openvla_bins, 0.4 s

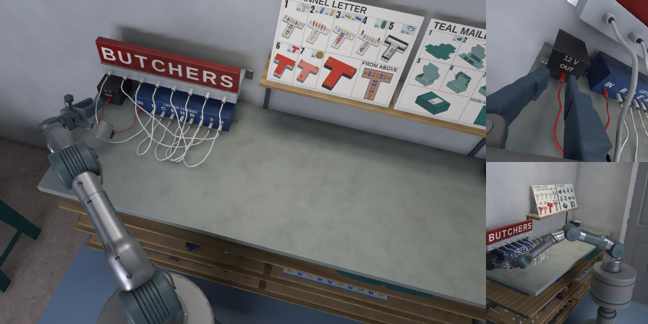R -563 -228 1554, 33 -48 81, 94 20 -27, 31. Base. Camera 1255, 7 -57 -82

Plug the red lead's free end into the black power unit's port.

103 144 70 128 128 128 86 128 128 128
